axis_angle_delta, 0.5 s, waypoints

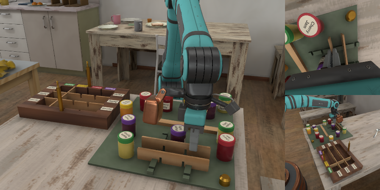R 810 339 53, 0 0 -100, 99 16 0, 4. Camera 1388 472 467, -82 -40 -42, -44 90 -1

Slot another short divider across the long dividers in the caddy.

position: -2.2 -5.1 7.8; rotation: 0.00 -0.07 1.00 10.5; gripper: 0.0
